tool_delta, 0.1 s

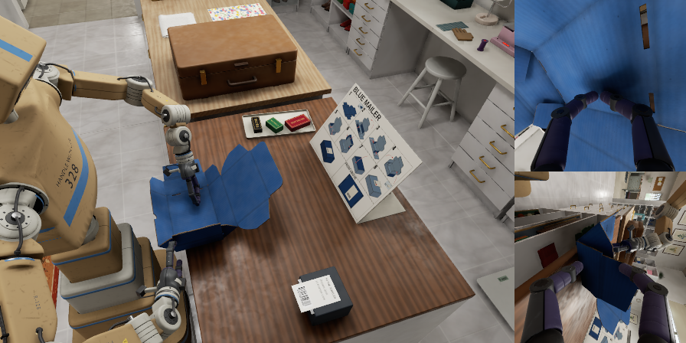R -230 925 498, -6 34 94, -10 -94 33, 55, tips 0 -35 146, 0 37 147. L -204 986 741, 23 82 -52, 3 53 85, 2, tips 0 8 144, 0 -11 147. Base. Camera 1865, 0 75 67, 100 -1 0

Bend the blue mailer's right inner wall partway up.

R503512515501511500503t500499500i500503500 L507508509499501500533t500534508i500500501 B500500500
